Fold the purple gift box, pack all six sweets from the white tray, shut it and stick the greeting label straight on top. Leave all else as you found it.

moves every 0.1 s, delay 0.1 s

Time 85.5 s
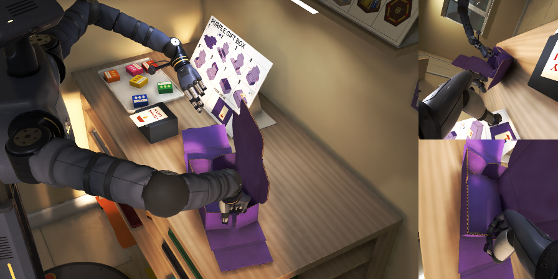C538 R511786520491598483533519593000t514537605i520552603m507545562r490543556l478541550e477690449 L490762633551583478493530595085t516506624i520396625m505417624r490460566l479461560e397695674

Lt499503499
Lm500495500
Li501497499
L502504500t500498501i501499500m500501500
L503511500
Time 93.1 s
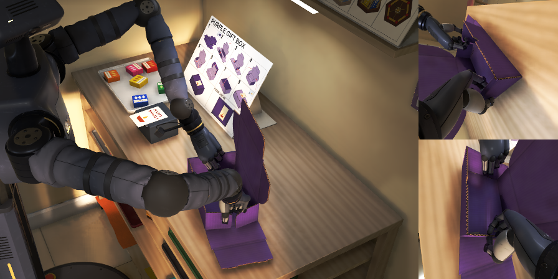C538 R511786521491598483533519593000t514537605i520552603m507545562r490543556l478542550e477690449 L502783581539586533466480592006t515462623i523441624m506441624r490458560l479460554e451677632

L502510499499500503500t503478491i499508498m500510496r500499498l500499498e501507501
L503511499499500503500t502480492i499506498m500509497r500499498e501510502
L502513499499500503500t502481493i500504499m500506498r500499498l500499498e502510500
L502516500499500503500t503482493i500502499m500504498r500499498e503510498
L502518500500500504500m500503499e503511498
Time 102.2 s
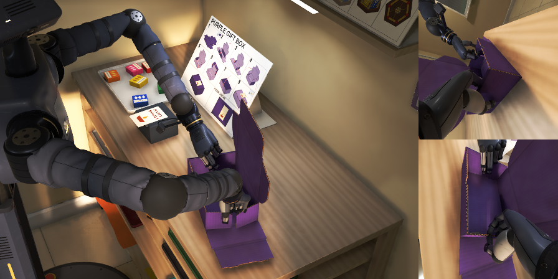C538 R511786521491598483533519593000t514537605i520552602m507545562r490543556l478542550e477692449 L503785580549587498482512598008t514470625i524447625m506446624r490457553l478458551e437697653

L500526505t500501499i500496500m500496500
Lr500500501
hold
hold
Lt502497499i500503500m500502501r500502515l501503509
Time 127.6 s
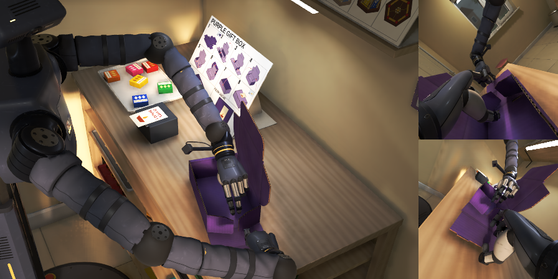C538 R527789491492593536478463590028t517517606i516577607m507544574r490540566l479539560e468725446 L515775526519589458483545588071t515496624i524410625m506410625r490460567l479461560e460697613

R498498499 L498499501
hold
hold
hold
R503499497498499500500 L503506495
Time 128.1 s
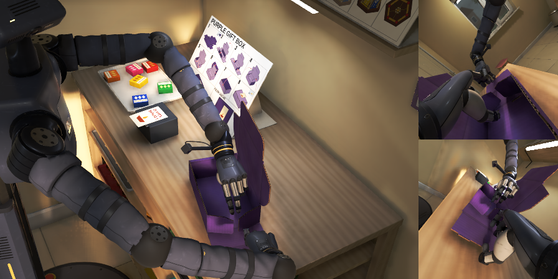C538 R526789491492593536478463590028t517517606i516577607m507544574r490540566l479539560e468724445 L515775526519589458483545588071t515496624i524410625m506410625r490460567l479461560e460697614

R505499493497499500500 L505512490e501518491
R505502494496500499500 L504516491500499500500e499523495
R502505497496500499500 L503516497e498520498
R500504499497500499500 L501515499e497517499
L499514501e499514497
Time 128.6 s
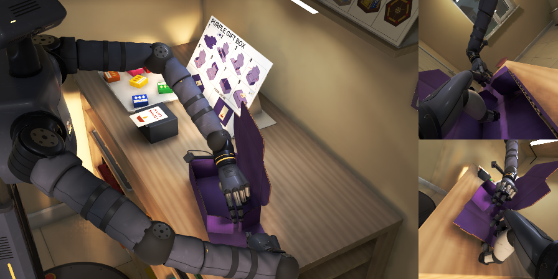C538 R528790488492595531477469592028t517517606i516577607m507544574r490540566l479539560e469724446 L517781523520589458482545588072t515496624i524410625m506410625r490460567l479461560e460705611

L498510504
L498504508
L496501514
L495501518
L496501518
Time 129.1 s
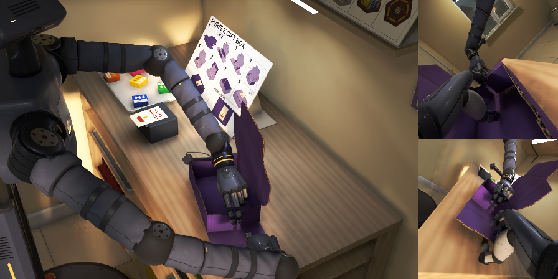C538 R528790488493595530477469592028t517517606i516577607m507544574r490540566l479539560e469723446 L515785527520589458482545588072t515496624i524409625m506409625r490460567l479461560e459708614

L496502516
L497504512
L498505507
L499508503t500503500
R500500501 L499509501t500505500
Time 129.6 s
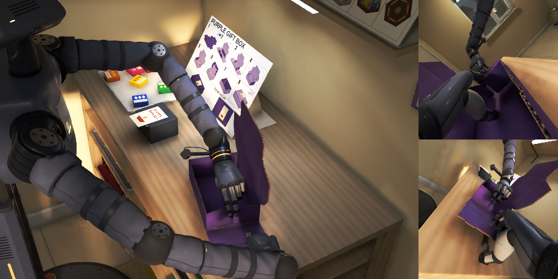C538 R528790488493595530477469592028t517517606i516577607m507544574r490540566l479539560e469723446 L514786533520589458483545587068t515492624i524409625m506409625r490460567l479461560e457708619

L499510500t500507500i499501500
L500509500t501509500
Lt501510500
Lt502512500i500501500
Lt501513499
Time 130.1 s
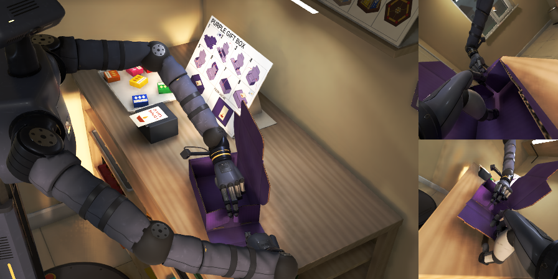C538 R528790489493595530477469592028t517517606i516577607m507544574r490540566l479539560e469723446 L514786534520589459482544588067t514491625i523410625m506409625r490460567l479461560e457708619

Lt502514499
R502501500 Lt502515499i501500500
Lt502515499
R502501501 Lt502516498
Lt502517498
Lt502518498
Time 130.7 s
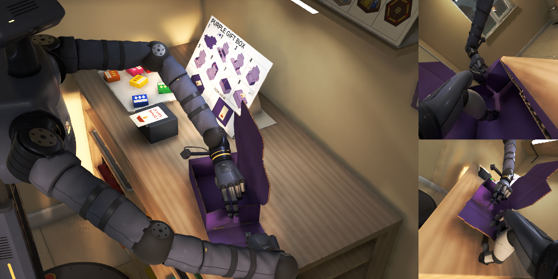C538 R528790489493595530477469592028t517517606i516577607m507544574r490540566l479539560e469724446 L514786533520589459483544588068t515492624i524410625m506409625r490460567l479461560e457708619

hold
R501501501 Lt501510499i500502500m500503500
R499502506499500500500 L499511503t501501500i500503500m500502500r500500499
R496502512 L499511504t501494500i499505500m500504499r500500497l500500498
R496500513500501501500 L499511503t501491500i499507500m500505499
R498498510503501501500 L499510502r500500497l501500497
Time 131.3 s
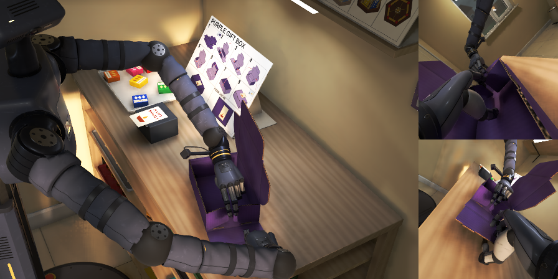C538 R527790492493595529477470593028t517517606i516577607m507544574r490540566l479539560e468724445 L514786535520589459482544588060t515487624i523413625m506412625r490460565l479461559e457708619

R500491504507500502500 Lt501493500i500508500m500508500r500500497l501499497
R501484500510500502500 Lt501498500r500500497
R501479499511500503500 L500506497i500505500m500506500r500500497l500500498
R500477501510500503500 Li500504500m500504500r500500497l500500498
R499473507 Lr500499498l500499499
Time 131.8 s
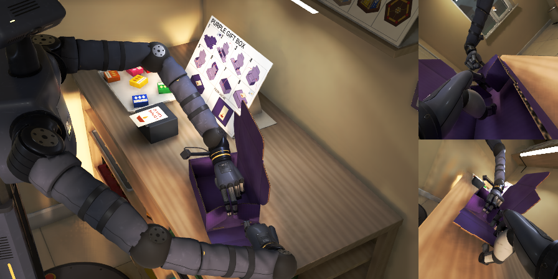C538 R526783494490590543479456587028t517517606i516577607m507544574r490540566l479539560e468724444 L514787535520589459482544588043t515479623i523422625m506420625r490460561l479461555e456709620

R497470512 Lr499499500l500499500
R496469516 Lm500502500r499499502l500500502
R496470519 Lt500503501
R495475522 Lr500500502l500501502
R495480523 Lt501504501r500501502l500500502
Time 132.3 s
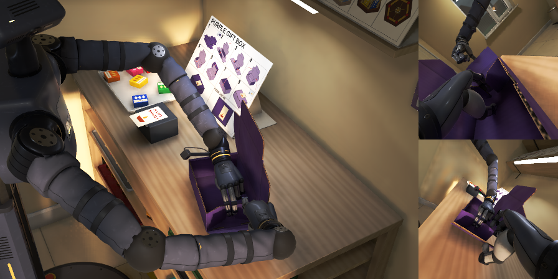C538 R524767502489589545479454586028t517517606i516577607m507544574r490540566l479539560e466720438 L514787535520589459482545588041t514479623i523424625m506423625r490459561l479460556e457709620

R494485525501500500500
R494489527 Lr500500502
R494492528
R494493528t499500500 Li501500500l501501501
R494496527
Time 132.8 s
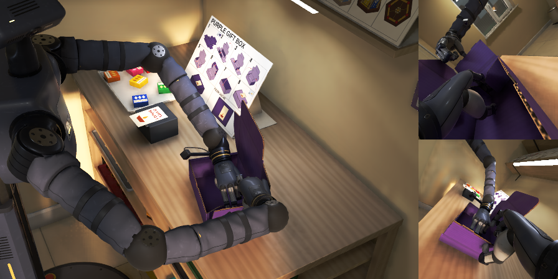C538 R521760516489589545479454586028t517517606i516577607m507544574r490540566l479539560e466719438 L514787535520589459482545588040t514479623i523424625m506423625r490459564l478460558e457709620

R494498524e504499505
R495499520
R496499517
R498499511
hold
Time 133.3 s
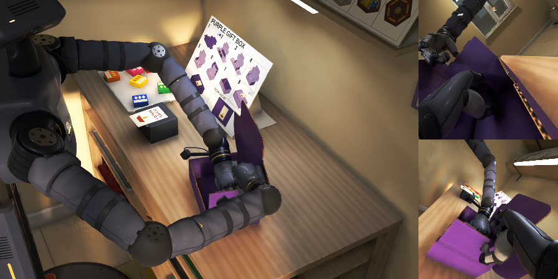C538 R518758527489588545479453586028t515517606i516577607m507544574r490540566l479539560e468719441 L514787535520589459482545588041t514479623i524424625m506423625r490459564l479461558e456709620

R501500500
hold
R501500498t501500500
R503499490
R506497479t501499500i500501500
R508496465500500498500
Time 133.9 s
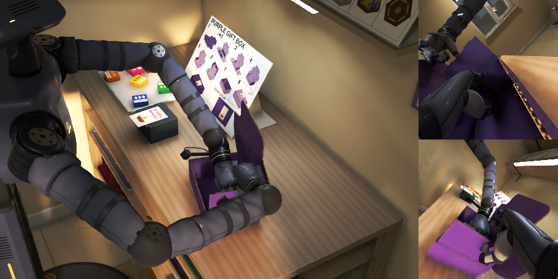C538 R519758525489588546479453586028t516517607i516577607m507544574r490540566l479539560e468719441 L514787535520589459482545588040t515478623i524424625m506423625r490459564l479461558e456709620

R509496454500500494500t499496502i499503502e489492480 L500504499m500500501
R509499448500501489500t499496503e484490474 L500496497t500506501i500499500m500499500r500500501
R508503447499501485500t499497503i499503503 L500485496l500500501
R509506448499501483500 L500471499500500500500i500498500r500500501
R510508449499501483500t500499502i500502503 L499464505503499501500r500500501
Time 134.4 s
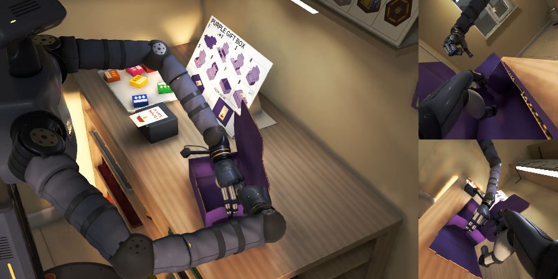C538 R524758499506589545472458587034t515513610i515581610m507544574r490540566l479539560e460715430 L514784534520589459482545588046t515484624i524423625m506422625r490459565l479461559e457707620

R511509450499501483500i500501502 L494475517508496502500
R511509451499501483500t500499502i500501502e485496485 L491491529512494504500
R509508459500501486500 L490501537514493505500
R507506470500501490500 L490504537514493506500
R504503484499500494500 L490512534515493506500
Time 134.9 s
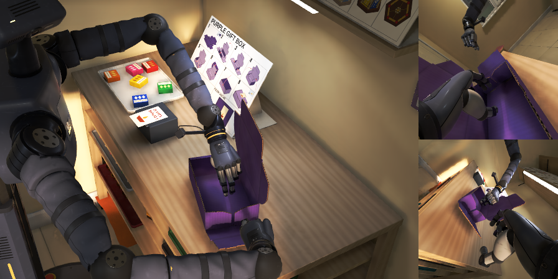C538 R530762475532584544463468587036t516512612i515582613m507544574r490540566l479539560e452714421 L510776547518596477472527592048t514484624i524422625m506422625r490460566l479461559e456688625

L492522530515493505500
R500500500500500500500 L494530524513494505500
L495534518511495504500
L498527511507497502500
L499516504503499501500
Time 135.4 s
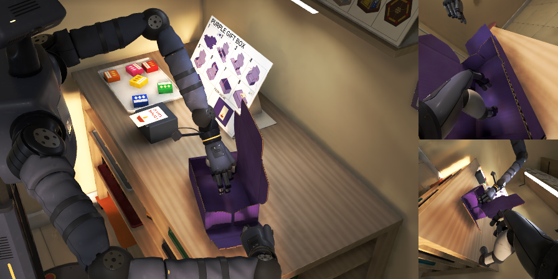C538 R531762472535583544462470588036t516512612i515582613m507544574r490540566l479539560e451715420 L506789562510599501460503592048t515484624i524422625m506422625r490460566l479461559e457681620

L499511501
L499514501
R502502501 L499515502
Lt501500501
hold
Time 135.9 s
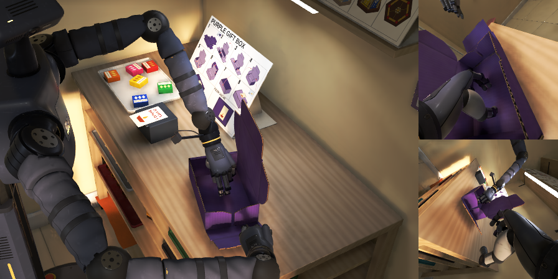C538 R530762472535583544462470588036t516512612i515582613m507544574r490540566l479539560e451714420 L506790562510599503460502591048t514485624i524422625m506422625r490460566l479461559e458682618

hold
Lt502501501i500499501
R503501501
R504501501
R504502502
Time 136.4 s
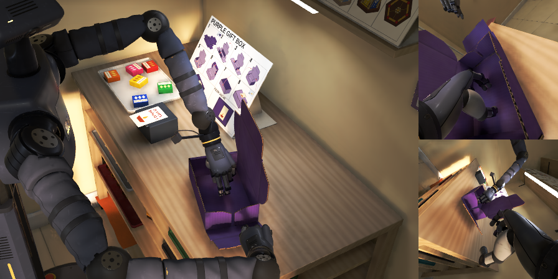C538 R530762472535583544462470588036t516512612i515582613m507544574r490540566l479539560e451715420 L506790562510599503460501592048t514484624i524422625m506422625r490460566l479461559e458682618

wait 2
R503501500 Lt503501501
hold
Rt500498502i500502503m499500503
Rt501492508i502510509m499503520
Rt502484511i503518511m498524542
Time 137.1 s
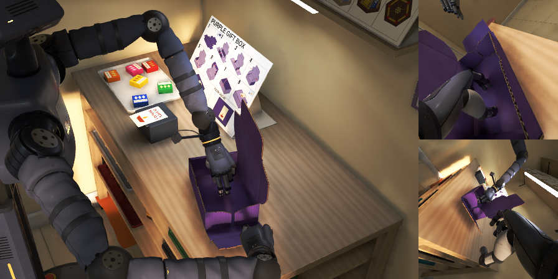C538 R530762472535583544462470588038t516510613i515584615m506543576r490540566l479539560e451715421 L506790562510599503460501592047t514484625i524422625m506422625r490460566l479461559e458682618

Rt499480508i508519507m500547545
Rt500485504i506509503m501558530 Lt503502500
Rt499492500i505504500m502537510
Rt499497500i502501500m501521501 Lt504502500i501498500
L499515502i501498501
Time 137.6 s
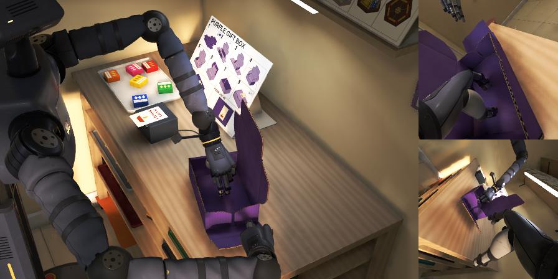C538 R530762472535583544462470588096t516489623i523605625m506600626r490540566l479539560e451715421 L506790562510599503460502592048t514485624i524422625m506422625r490460566l479461559e458682618

hold
Li500498501
R502504500t500501500i500499500m500499499 Lt503501501
R502512499 Li500497500
R503522498t500504501i500496501m500495500
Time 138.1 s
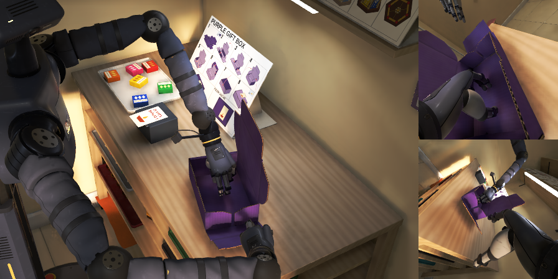C538 R530762472535583544462470588096t515489623i524604625m506605625r490540566l479539560e451715421 L507790562510599502460502592048t515485624i524422626m506422625r490460566l479461559e458682618

R503532497500501500500
R502539496t500506501i500495500m500494500
R501540498t500509502i500496501m500498500e504513509 Lt504502501
R501535503t500502500i500499500m500499500 Li500497501
R500523510499501501500t499500500i500499500m500499500
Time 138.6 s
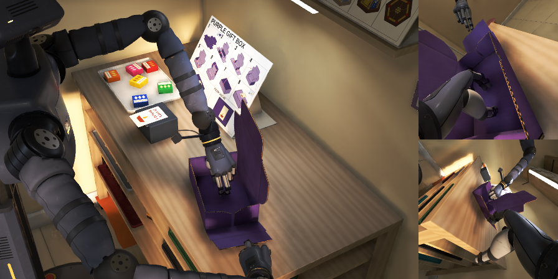C538 R530780471536583544463470588087t515497625i524599626m506600625r490540566l479539560e452721424 L506790562510599503460501592048t515484624i524422625m506422625r490460566l479461559e458682618

R498510516t500499500i500501500
R498496515t500509501i500496500m500494500r500500499l500500499
R499489512t500502500i500499500m500499500r500499500l500501500
R499486511t500512501i500493501m500494500r500500499l500500499
R499484513499500500500t501523500i500488501m500489500r500500497l500500497
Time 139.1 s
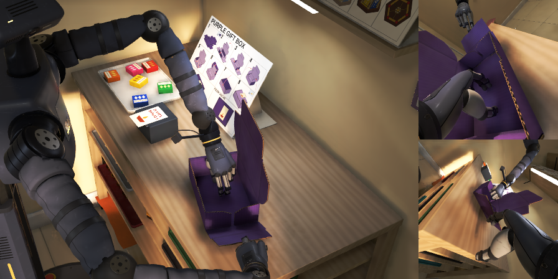C538 R529780477536583543464470588080t515500625i523596626m506595625r490540566l479539559e452723424 L506790562510599503460502592048t515485624i524422626m506422625r490460566l479461559e458682618

R497480520t502537496i499481500m500482498l501500497 Lt504502501i500496500
R496476527i499484499m500485498r500500497
R495477530499501500500t499482499i501506499m500507501r500500502l500500502
R495482528i501514499r500500502e500490496 Lt504503501
R497492518i501518499m500515502r500501503
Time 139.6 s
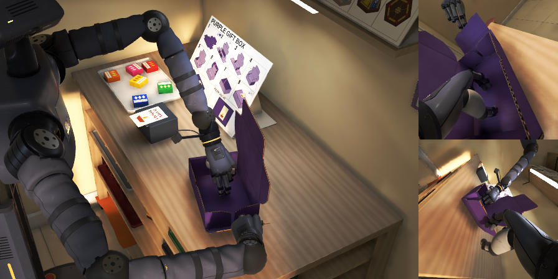C538 R526768488537583541465472589044t516522625i523581626m506581624r490540564l479539557e450718421 L506790562510599503460501592047t515484625i524422625m506422625r490460566l479461559e458682617

R500501509i501511498m501511500r500500502l500500502
Ri500502500
Ri500497501m502504500
Ri500496501 Lt504504501i499496501
R500502509t500503500m501500500
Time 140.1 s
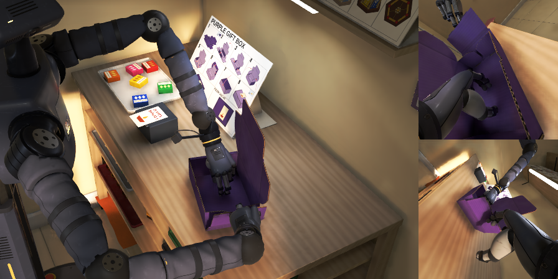C538 R525766492536583542465471589075t515503624i524592625m505594625r490540566l478539560e450716420 L506790562510599503460501592047t515484625i524422625m506422625r490460566l479461559e458681617

R497497522t501511500i500495500m501494500r500500498l501500498
R494495533498500500500t501521499i499491500m501489499r500500497l501500497 Lt504504500
R493497538t501523498i499488500m501486499r500500497
R494501538t500491500i500503500m501500501r500500502l500500501 Lt505504500
R495505536501498501500r500500502e511504511 Li500496500
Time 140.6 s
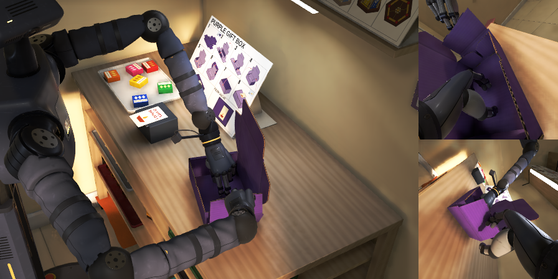C538 R521762505537583541465472589043t516524623i523581626m506584624r490540563l479539557e451716421 L506790562510599503460502592048t514484624i523422626m506422625r490460566l479461559e458682618

R497507533503497501500m501508502
R498508529505497501500m500505500 Li501495500
R498510525505497501500
R498513523505498501500m500500499 Lt505504501
R498515522504498502500m500498500
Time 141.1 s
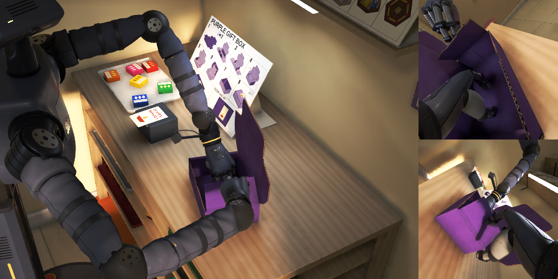C538 R519765520534581548461465585069t515504624i523586626m506592626r490540566l479539559e456721428 L506790562510599503460501592048t515485624i524422625m506422625r490460566l479461559e458682618

R498518520m500498500 Li500495501
R498518516497502500500t500503500i501501500m500499500
R497517513492505498500t500508500i500497500m500497500r500501499l500500499
R498513509489506497500t500515500i500492500m500494500r500500497l500500497e507486499
R499509505490505497500t501522498i500489499m500490498l501500497
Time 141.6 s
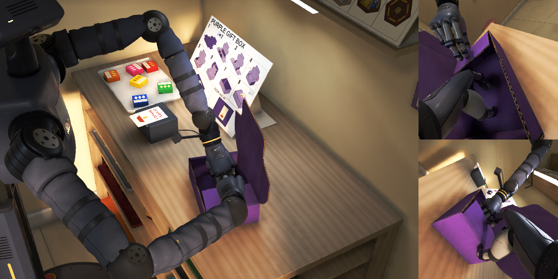C538 R516773529535583544464469588063t515509624i523586626m507588625r490540565l479539559e458725432 L506790562510599503460502592048t515484624i524422625m506422625r490460566l479461559e458682618

R500507502491505498500t500496500i501501500m500499500r500500502l500500501
R499508503491505499500t500492500i501504500m500503500r500500502l500500502
R497509504488506498500t501493500i501503500m500502501
R498510502485507497500t500498500r500500501l500500501
R499509501484508497500t500504500i500499500
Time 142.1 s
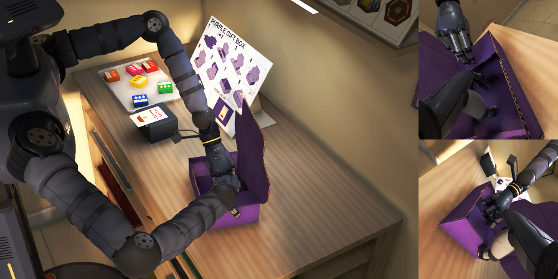C538 R515777529543587523472489595063t515508625i524586625m507585625r490540565l479539559e462717432 L506790562510599503460502592048t515484624i524422625m506422625r490460566l479461559e458682618

R499508500484509497500t501518499i499492500m500492499r500500499l500500499
R502509499484509497500t502529495i499486499m499487497r500500497l501500497
R507511498485509497500t503540489i499478497m499480495e512496516 Lt505505501
R508511498488507497500t504536487i499479496m499484495r500500497l501501497
R506509500t504536486i499479495m500484496r500500497
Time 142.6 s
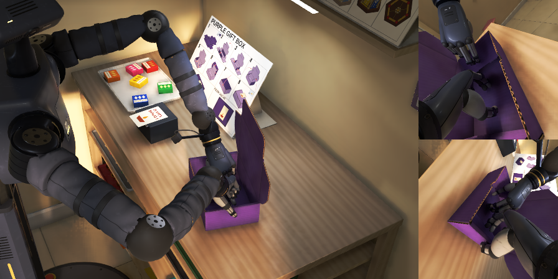C538 R516781526549587491488517598028t515527622i523573624m506568622r490540563l479539557e469710438 L506790562510599503460502592048t515485624i524422625m506422625r490460566l479461559e458682618

R503508502t503532487i499484496m500488497l500500498 Li500494501
R502507503t503526491i500490499m500491499r500500497l500500498
R503509501t503529489i499490498m500490498l500500498 Li500493501
Rt503524491i499493499m500493498r500501497l500501498
R503510500t503525490l500501498
